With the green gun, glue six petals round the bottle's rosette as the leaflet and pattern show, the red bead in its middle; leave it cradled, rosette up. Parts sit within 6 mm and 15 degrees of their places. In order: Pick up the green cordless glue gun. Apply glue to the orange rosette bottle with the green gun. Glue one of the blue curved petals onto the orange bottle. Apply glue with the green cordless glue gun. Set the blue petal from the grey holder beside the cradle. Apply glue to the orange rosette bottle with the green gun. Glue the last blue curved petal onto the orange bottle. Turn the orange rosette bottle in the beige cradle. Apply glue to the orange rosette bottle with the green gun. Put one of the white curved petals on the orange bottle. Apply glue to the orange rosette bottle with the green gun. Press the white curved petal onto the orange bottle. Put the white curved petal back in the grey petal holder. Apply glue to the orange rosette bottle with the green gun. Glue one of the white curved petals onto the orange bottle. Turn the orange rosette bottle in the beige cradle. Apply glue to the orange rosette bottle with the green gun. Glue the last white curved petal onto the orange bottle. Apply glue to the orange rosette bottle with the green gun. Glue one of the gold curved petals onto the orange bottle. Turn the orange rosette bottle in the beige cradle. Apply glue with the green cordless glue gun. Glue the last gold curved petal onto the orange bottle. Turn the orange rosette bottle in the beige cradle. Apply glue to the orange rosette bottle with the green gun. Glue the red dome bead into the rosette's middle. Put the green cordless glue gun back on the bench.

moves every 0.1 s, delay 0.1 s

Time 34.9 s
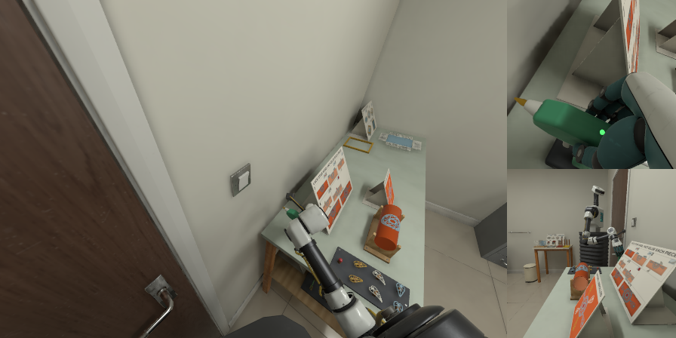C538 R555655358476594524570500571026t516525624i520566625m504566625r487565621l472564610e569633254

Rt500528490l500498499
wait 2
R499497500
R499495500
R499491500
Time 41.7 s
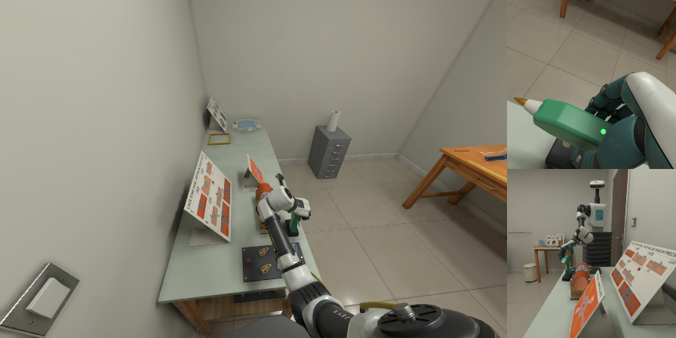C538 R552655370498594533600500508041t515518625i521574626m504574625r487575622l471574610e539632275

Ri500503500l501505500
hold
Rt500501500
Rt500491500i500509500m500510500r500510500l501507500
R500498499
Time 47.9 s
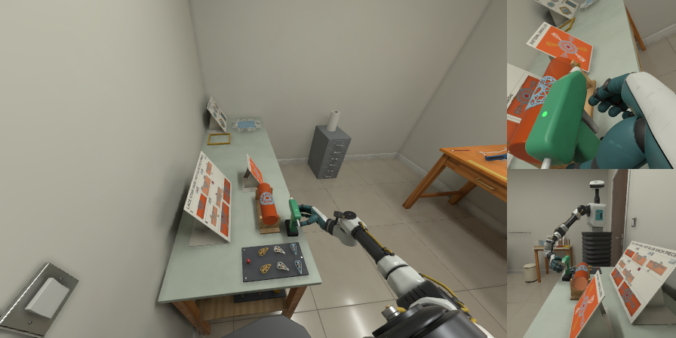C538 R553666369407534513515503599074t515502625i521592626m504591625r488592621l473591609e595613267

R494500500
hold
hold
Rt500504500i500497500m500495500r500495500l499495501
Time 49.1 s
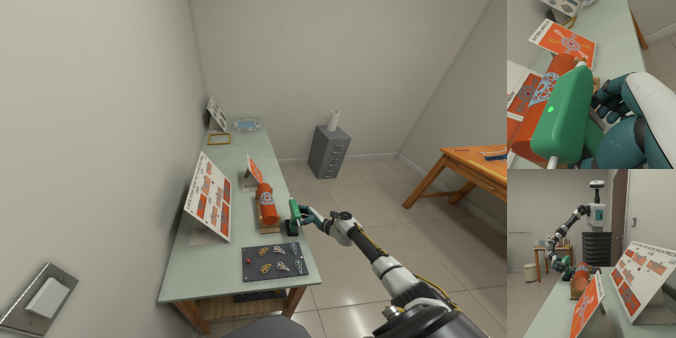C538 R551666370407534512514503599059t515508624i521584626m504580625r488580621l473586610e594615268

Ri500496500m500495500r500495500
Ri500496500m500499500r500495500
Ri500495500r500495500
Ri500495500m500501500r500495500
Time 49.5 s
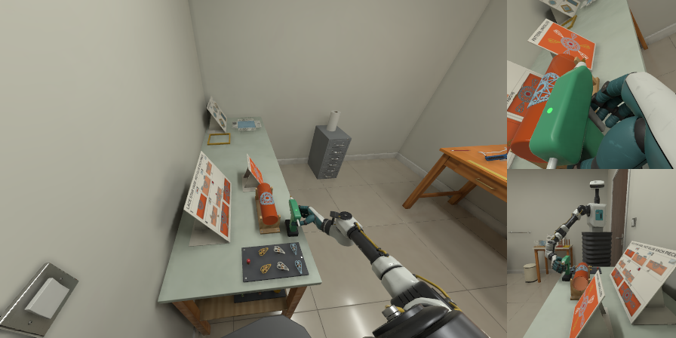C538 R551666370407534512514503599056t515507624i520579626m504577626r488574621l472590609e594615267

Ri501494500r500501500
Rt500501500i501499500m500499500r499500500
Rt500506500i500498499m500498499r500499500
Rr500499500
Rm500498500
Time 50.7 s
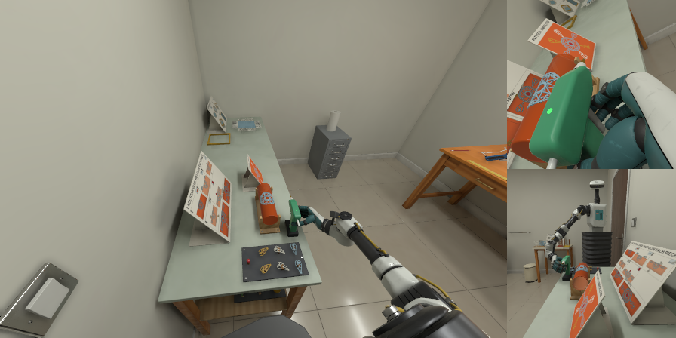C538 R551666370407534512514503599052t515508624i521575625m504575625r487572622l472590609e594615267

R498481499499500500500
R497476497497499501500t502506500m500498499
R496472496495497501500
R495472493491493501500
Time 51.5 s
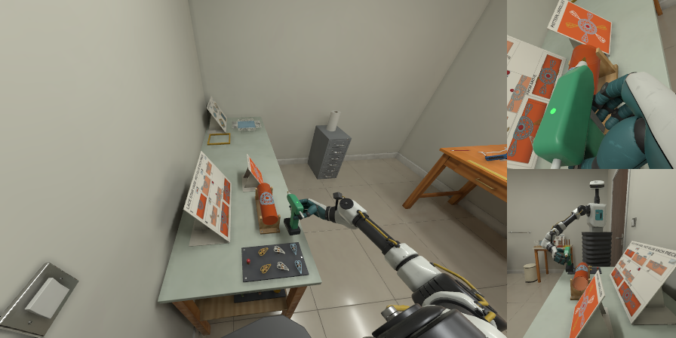C538 R548651365407535489497523597051t514509624i521575625m504575625r487572622l472590609e602606268

R483489488485479493500
R479493489486480493500
R477496490487482493500
R480502491489485494500
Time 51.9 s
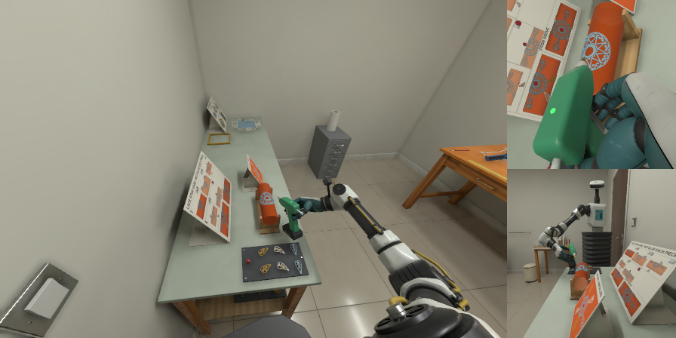C538 R542648359418537457474543587050t515509624i521575626m504575625r487572622l472590609e595608277

R485507494493489495500
R492509496496494497500
R496507498
R499503498
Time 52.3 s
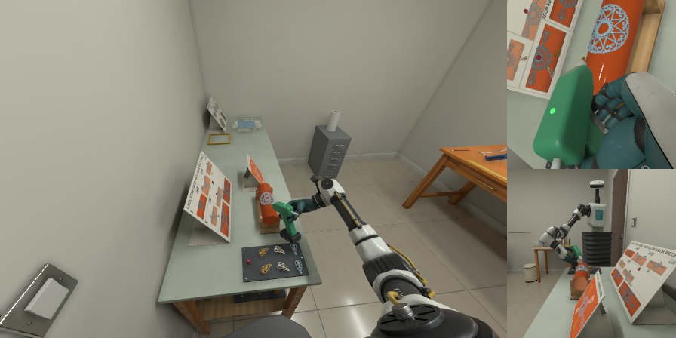C538 R538651357426537443466553578050t515510624i521575626m504575625r487572622l472590609e585613283

hold
hold
R500498499
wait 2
R500500499
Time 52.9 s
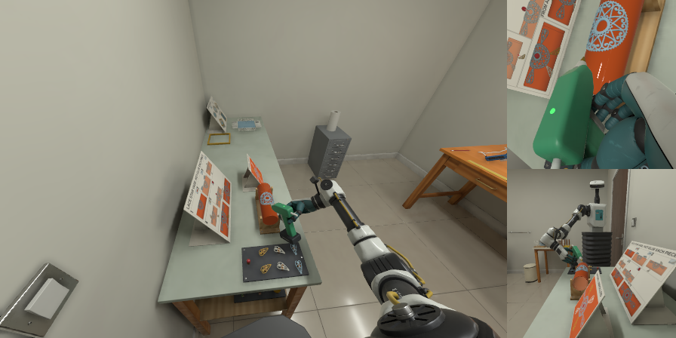C538 R538652357426537443466552578050t515510624i521575626m504575625r487572622l472590609e584613284

R500502498
R499506497
R499509497
R499508497
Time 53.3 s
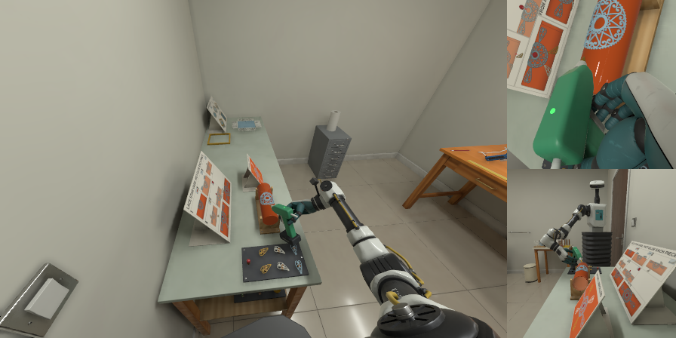C538 R538655356426537444466552578050t515510624i521575626m504575625r487572622l472590609e583614284

R499505498
hold
R500499499t502503500r500498499
hold
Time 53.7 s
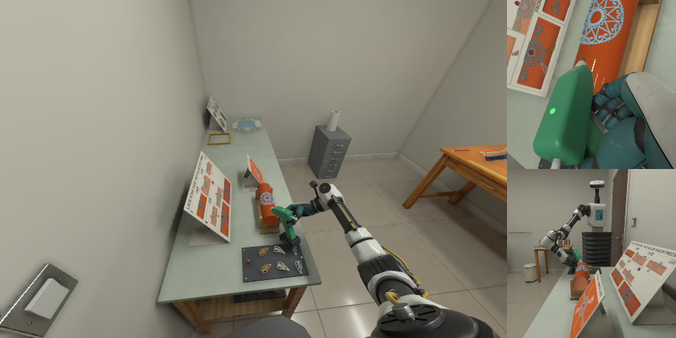C538 R538657356426537443466552578050t515510624i521575626m504575625r487571621l472590609e582615284

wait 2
Rt502507500i500495499m501497500
Rt503512499i499492498m501495499
R499497498t503513499
R499497496501500500500t502514499i500490499m500493499r501498500
R499497495i500490499m500493499
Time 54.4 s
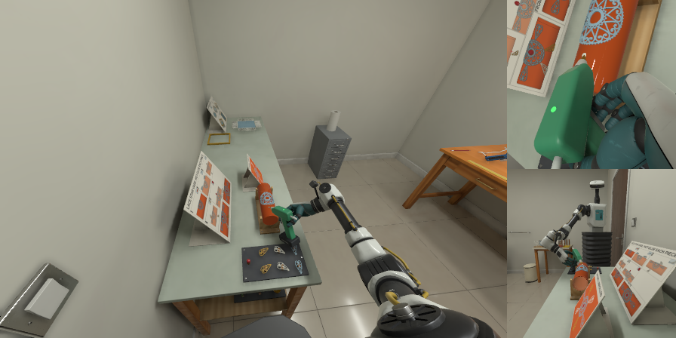C538 R538657356426537443466552578045t515513624i520573625m504573625r487570621l472590609e582615283

R500498495t502512499m500493499
R500498495t502513498r500498500
R500497495
R499497495
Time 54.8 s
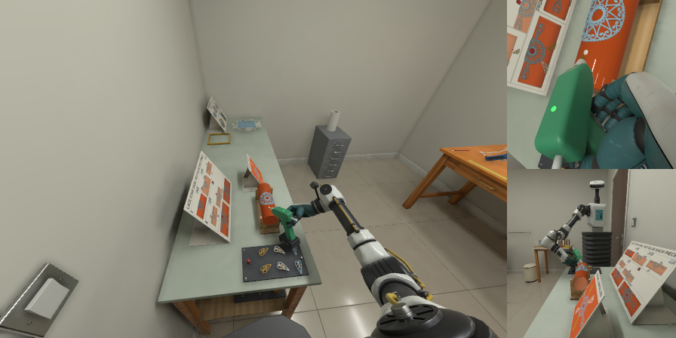C538 R538657355426537444466552579043t515514624i521571626m504572626r488569621l472590609e584615282

R500498495
R500498495
R500497495
R499497495
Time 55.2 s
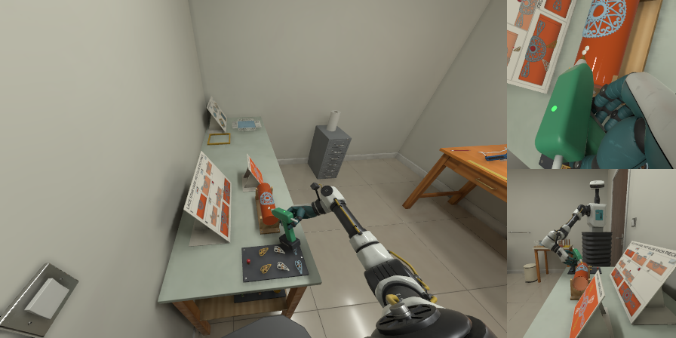C538 R538657353426537444466552579043t515514624i521571626m504572626r488569621l472590609e586615280

R500498495
R500498495
R500498495
R500498495
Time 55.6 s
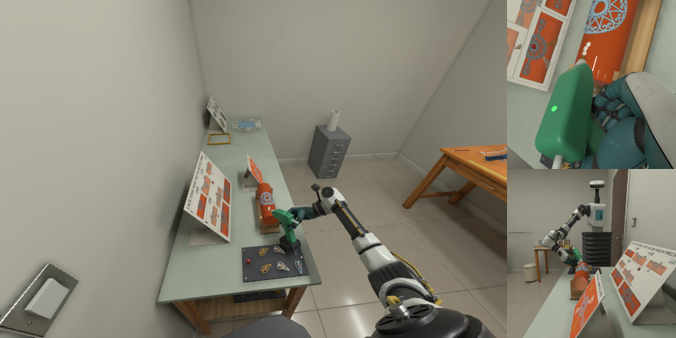C538 R538657351426537444466552579043t515514624i521571626m504572626r488569621l472590609e587615279

R500498495
R499498495
R499498496
hold
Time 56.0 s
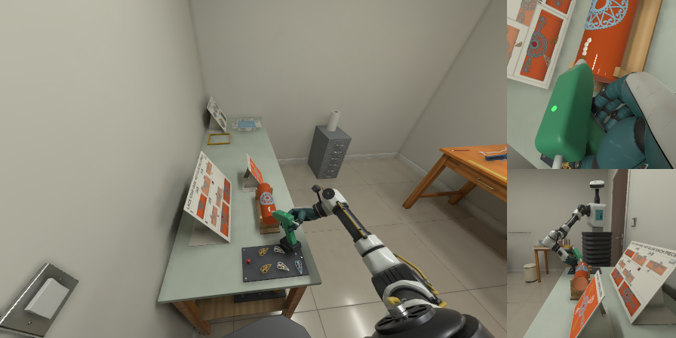C538 R538657350426537444466552579043t515514624i521571626m504572626r488569621l472590609e588614277

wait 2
R499497499500500500500t501507499i500496499m500497499
R500495498t500499500i500499500m500499500r500499500
R501492498t500498500i500502500m500502500r500502500l500502499
R502489497501501500500t501498500i500503500m500503500r500503500
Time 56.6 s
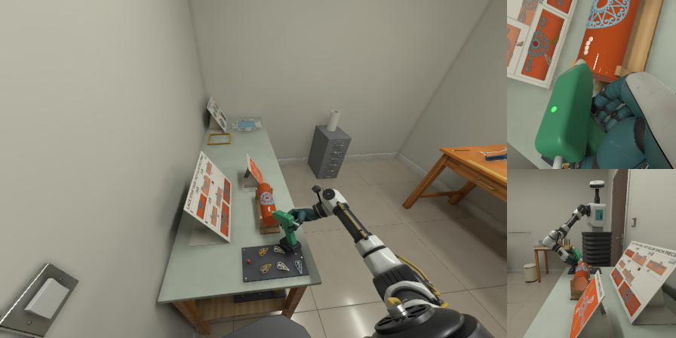C538 R538657349426537444466551579045t515512624i521572626m504572626r488569621l472590609e589614277

R504487499503503501500l500499500
R507487502506505503500t501501500l499499500
R511491508511510504500l500494500
R513495514514514505500t502502500i500498499m500498499l500491500
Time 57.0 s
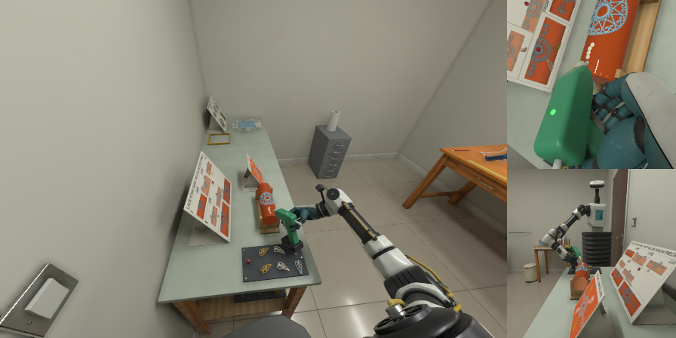C538 R540653350424538448468547582053t514509624i521576626m504577626r487572621l473587610e594611274

R515499518517516505500i500497499l500493499
R516501520518517505500t501504500r500502500l499501499
R515506521517518504500t500506500r500497500l499493499
R514512522515519504500
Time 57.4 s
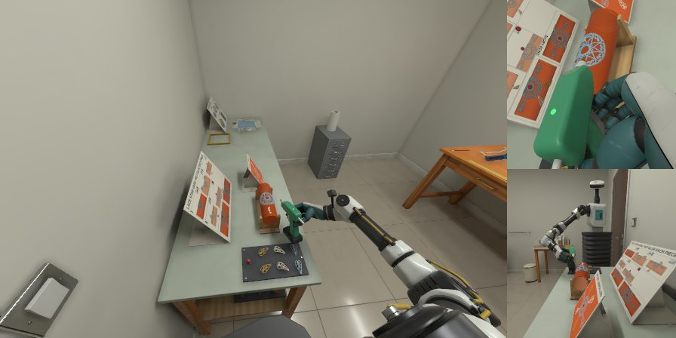C538 R545653358413542474484526595052t515509624i521576625m504576626r487573621l473579609e601606269

R511520521513517504500r500499500
R508526518510514503500t501504500r500499500
R504525511506510502500
R501522505503506500500
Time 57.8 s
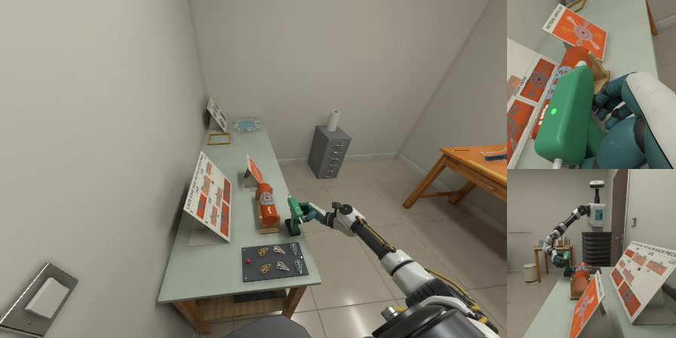C538 R550660367408539502505508600051t514510624i521576625m504576625r487572622l472572609e598611267

R500513501
R499507499t501503500i500498500
R500503498t499501500i500499500m500499500r500501500
R500502499500500500500t498499500i500501500m500501500r500502500l500501500
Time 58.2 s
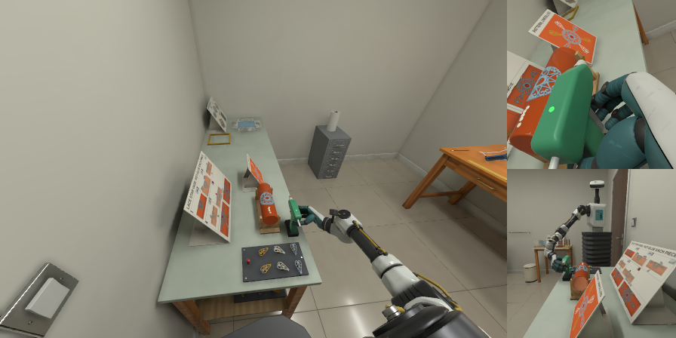C538 R551667369408539508510505599051t516510624i521576625m504576625r487571622l472572609e594614268

Rt498497500i500503500m500504500r500504500l500504500
Rt498495500i500505500m500506500r500506500l500506500
Rt499489500i500515500m500516500r500519500l500518500
Rt500493500i500513500m500512500r500516500l500518499
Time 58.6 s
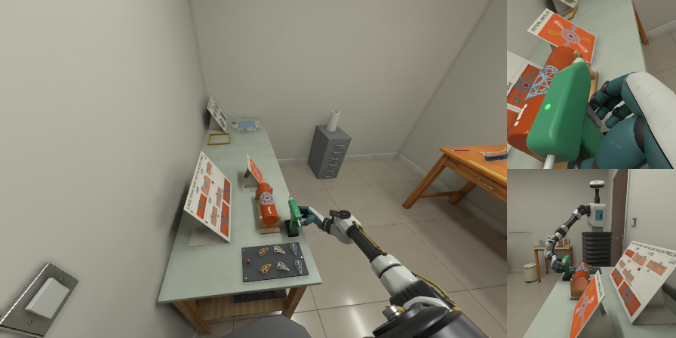C538 R551668369408538508510505599058t515507624i521579625m504580625r487575622l472575609e594615268

Rt501498500i500508500r500512500
hold
hold
R501497499t500501500
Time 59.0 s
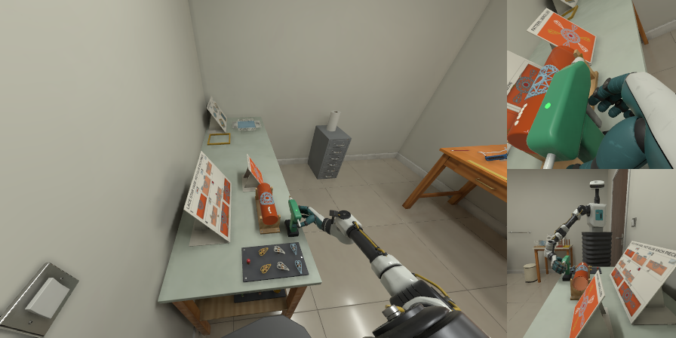C538 R551668369408539508510505599075t515501624i521592626m504592626r487592622l472593608e594615268

R505497499
R510495499
R517492499
R522488498
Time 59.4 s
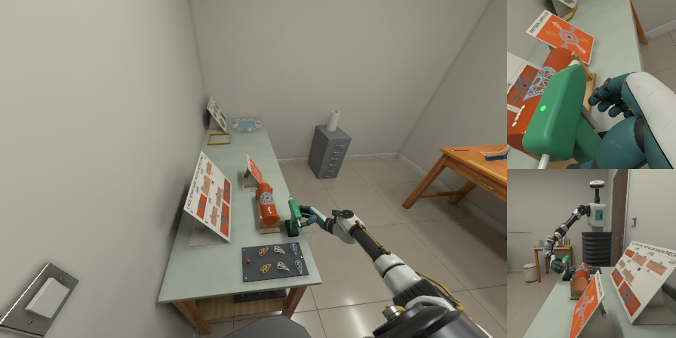C538 R554667369408539508510505599075t515502624i521591626m504592626r487592622l472593608e595614268

R521487498
R515488498
R507491498
hold
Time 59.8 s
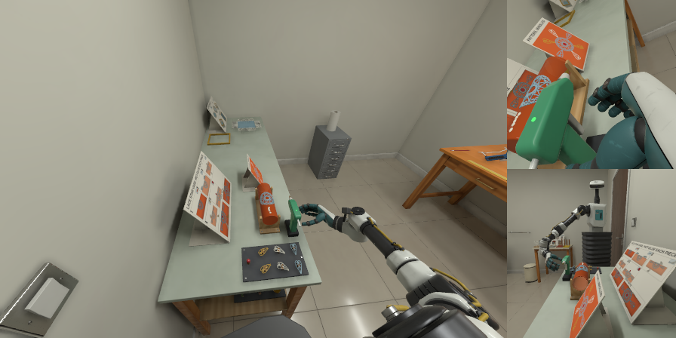C538 R562663368408539508510505599075t515502624i521591626m504592626r487592622l472593608e600608268

hold
R499499500
hold
hold
Ri500501500m500499500
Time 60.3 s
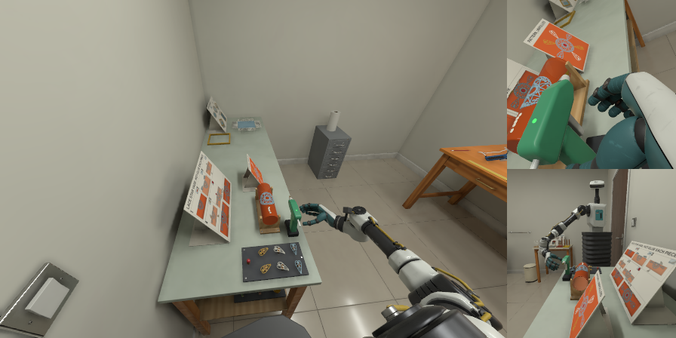C538 R562662368408539508510505599075t515502624i521591626m504592626r487592622l472593608e601608268

Rt500497500i498504500m500487497r500493499l501499500
Rt500492500i496509500m501464482r501471491l503481503
Rt500488499i495512498m501458463r502452468l506456492
Rt500489499i496509498m502468454r503458452l506448465
Rm501487468r501479457l503468453
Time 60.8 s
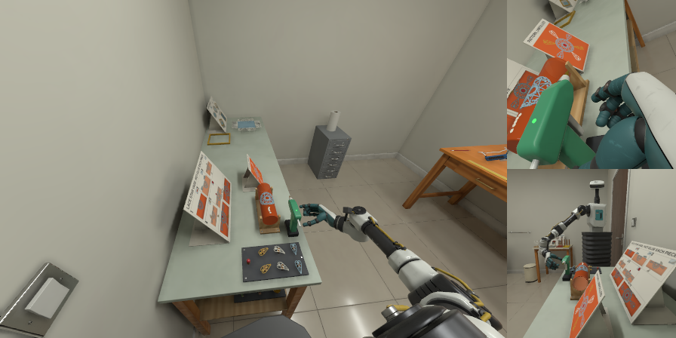C538 R562662368408539508510505599070t515494624i517601625m505557607r488561611l475571610e601608268

Rr501496476l501491465
Rm500499496l500503485
Rr500501497l500501494
R499492498501497499500t500516502i500489502l501500496
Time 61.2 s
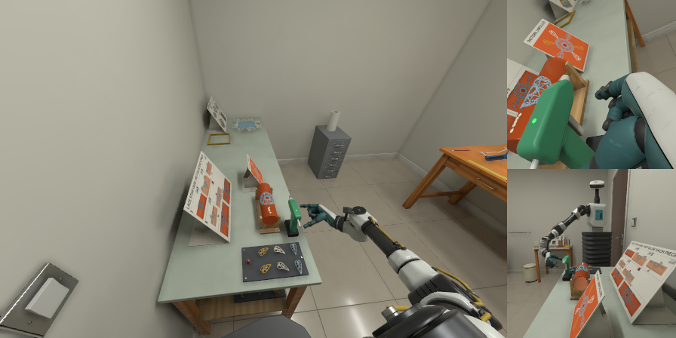C538 R562662368408539508510505599072t515488623i515606624m506544575r490540567l478539563e601608268

R500481497504492498500t500517500r500500499
R500468490506482496500t500514498i500487501
R499458480509470493500t500509492i500489493
R496460466510459488500t501511485i500489489
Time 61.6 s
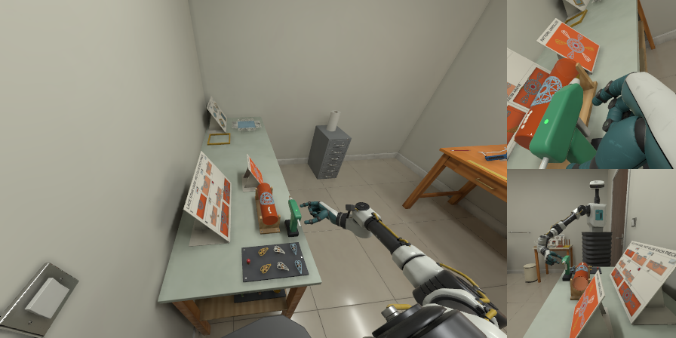C538 R562657366409541499499500600049t515504623i515594626m506543574r490540566l479539560e603604270

R492473451511451484500t501510486i501489483
R486489444513449481500t501511490i501490488
R480500446518451480500i501492493
R473507453526454480500t501511496i500497501m500500499r500500499l500500499
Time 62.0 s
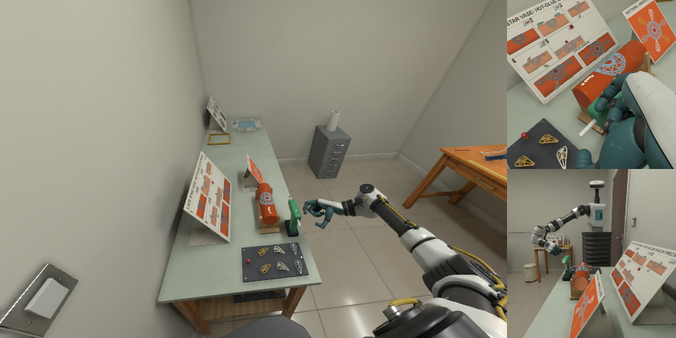C538 R560647348433561457442493581028t516517608i516577609m506543574r490540566l479539560e606596274

R465513460534456482500t500502499i500498500m500501500r500500501l500501500
R465525466538460485500t500505498i501492497m500500499r500500499l500500499
R473541470537465486500t499497501i500499499m500500501r500500501l500500501
R486553474532472487500t500502500i501494498m500500499r500500499l500500499
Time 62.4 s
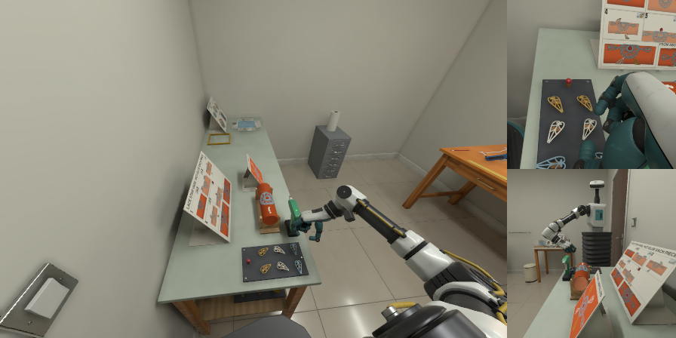C538 R550654332479591464405490529018t517524606i517572608m506544574r490540566l479539559e606600270

R498557480526478490500t500496501i499503501m500500501r500500501l500500501
R504549488518485493500
R504534493510491496500
R502518497504496498500
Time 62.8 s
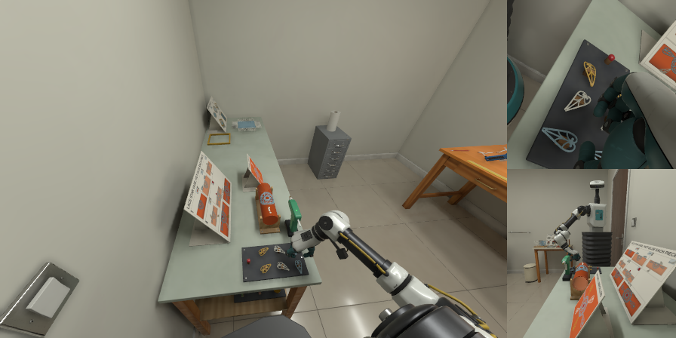C537 R549676325500600496400500495020t516522606i517571607m506543574r490540566l478539560e599614258

R500506499501498499500
hold
hold
hold
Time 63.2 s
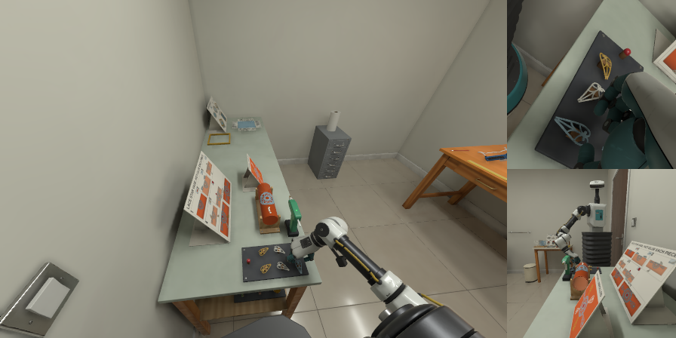C538 R550681325502600500400502491021t517521606i517572608m506543575r490540567l478539560e596617256

hold
hold
R499499501
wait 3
R498503500501501500500
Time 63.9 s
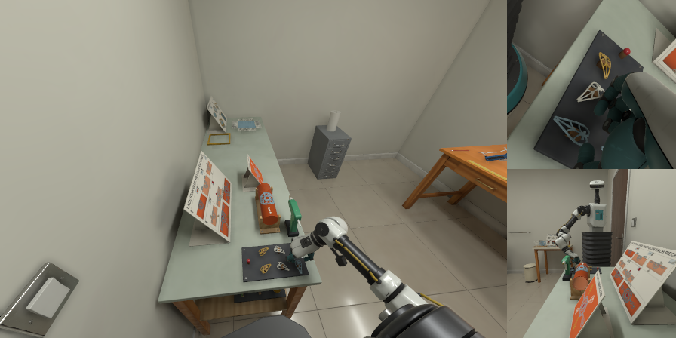C538 R550681325502600499400502491021t517521606i517572608m506543575r490540567l478539560e596617256

R498507501502501501500t500501500
R498512501t500502499i500497499m500500498r500500498l501500499
R498515501502500501500t500502500i500498500m501500500r500500499
R498513500t500502500i500498500m500500499
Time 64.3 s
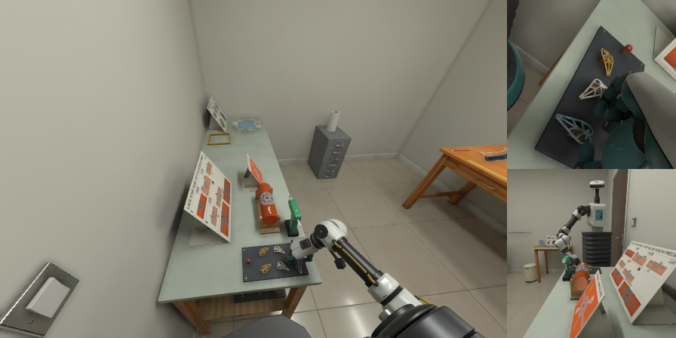C538 R549684325501600501400501492020t517522606i517571607m506543574r490540566l479539560e594619256

R498508500t500500501i500500501m500500501r500500501
R499503500t500501500i500498500m500500499r500500499
Ri500501500m500500501r500500501
Ri500501500
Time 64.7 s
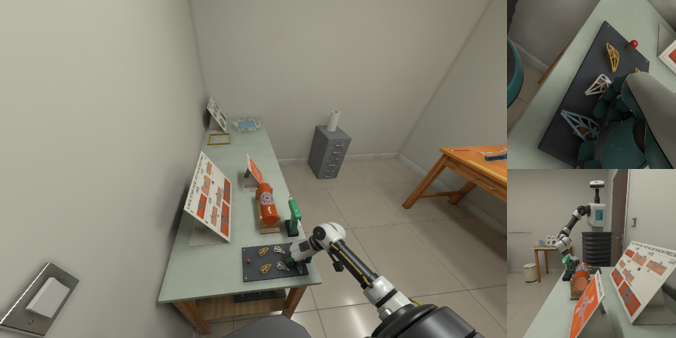C538 R549688326500600502400501492017t517524606i517569608m506543574r490540565l479539559e591621255

Rt501504500i501495500r500500501
Rt501504500i501495500
Rt501504500i501495500
Ri500495500
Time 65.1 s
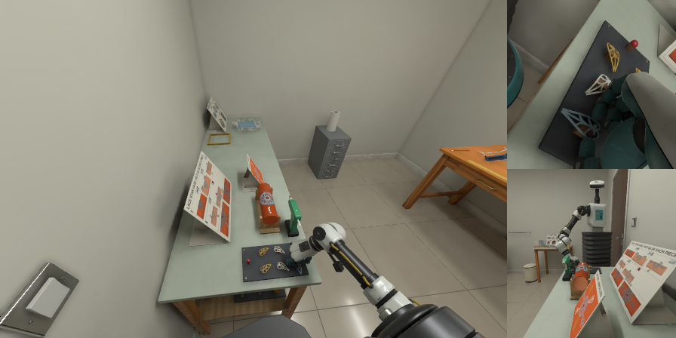C538 R549688325501600502400501492013t517527606i518566608m506543575r490540566l479539559e591621255

Rt500499500i500498499m500500499r500500499
Rt500499500m500500497r500500498l500500498
Rt500502499i501497498r500500497
Ri500497499m500500497r500500497l500500498
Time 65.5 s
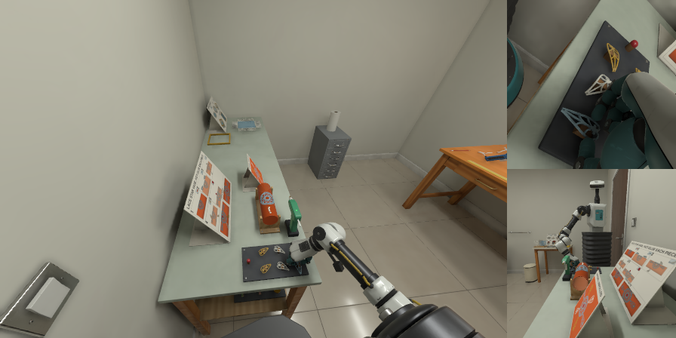C538 R549688325501600502400501492012t517526606i518564607m506543573r490540565l479539558e591621255

Rm500500497l500501498
R499499500r500501498
Rm500500498
Rr500501498l500500499
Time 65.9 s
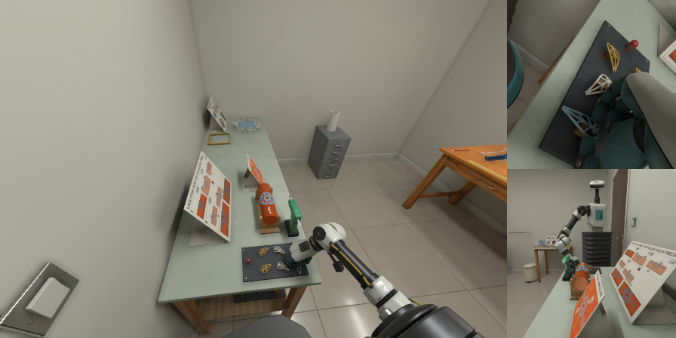C538 R549688325501600502400501492010t518529606i517565608m506543569r490540562l479540556e591621255

R499497500
R499493500
R497486501500503499500
R493476502499508495500
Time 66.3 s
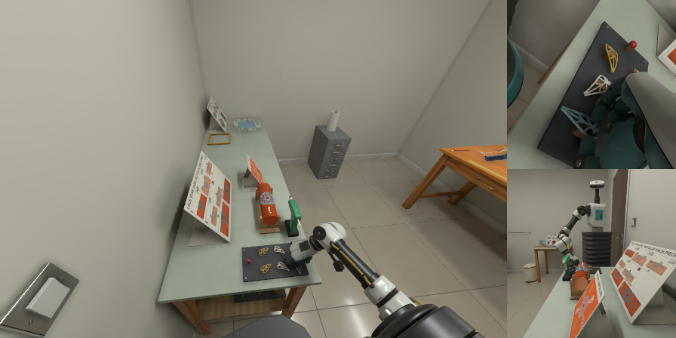C538 R549686326501600502400501493010t518529606i517565608m506543569r490541561l478540555e593620255

R487467506498516490500
R480461510497526485500
R476460514496536482500
R475460518496545481500
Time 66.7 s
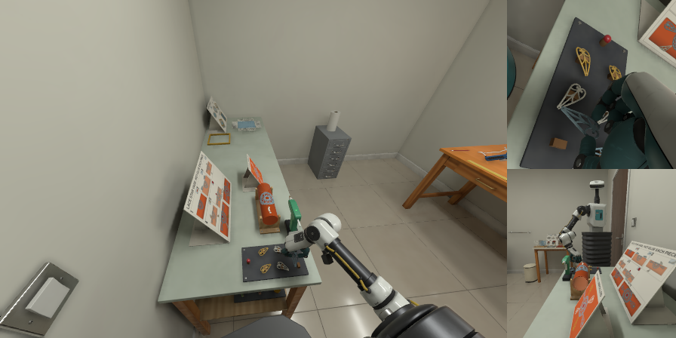C538 R544674328515599497403516518010t518529606i517565608m506543569r490541561l478540555e590621254

R478462521496551484500
R482464523497555489500
R488470526498556493500
R492476532499556497500t499500500
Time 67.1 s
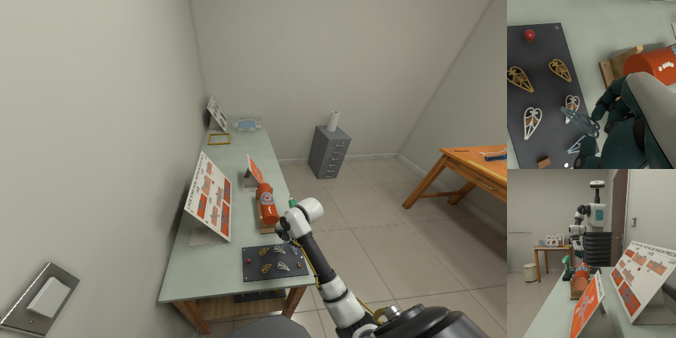C538 R538659336523594476441533574010t518529606i517565608m506543569r490541561l478540555e564634259

R493484535500556499500
R492491537501556498500
R491497536502556495500
R492499533503554491500
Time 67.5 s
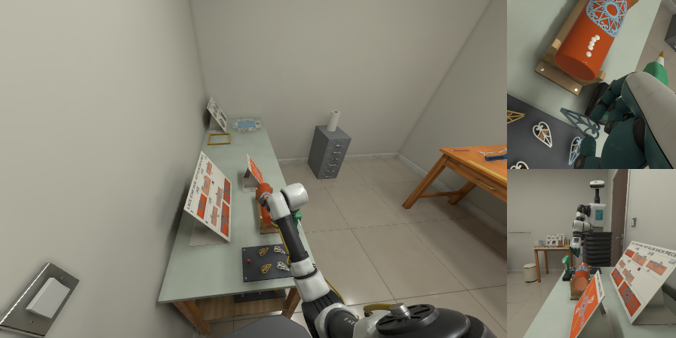C538 R534654349502594466510534594011t517528606i517565608m506543568r490541561l478540555e546633270

R491500530505554488500
R489500528508553486500
R486500527511552485500
R483501526514549485500
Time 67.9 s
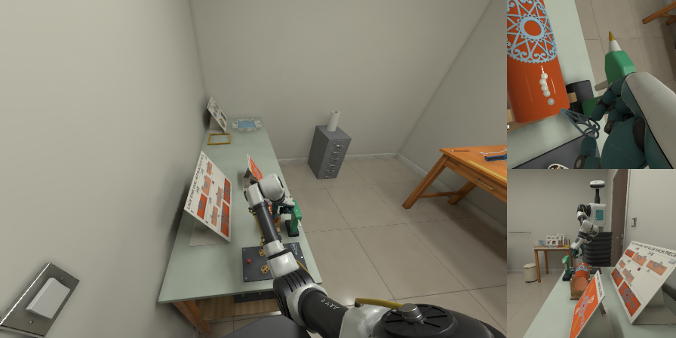C538 R531654362494597476575520563011t517528606i517565608m506543569r490541561l478540555e529627281

R481503524515543487500
R484507520515534490500
R489509513512522494500
R495509506507512497500
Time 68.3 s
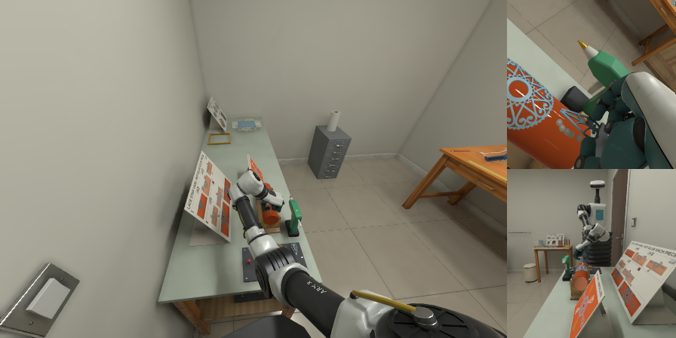C538 R525657372502600496599498515011t517528606i517565608m506543568r490541561l478540555e517617291

R498506501
R500503499501501500500
hold
hold
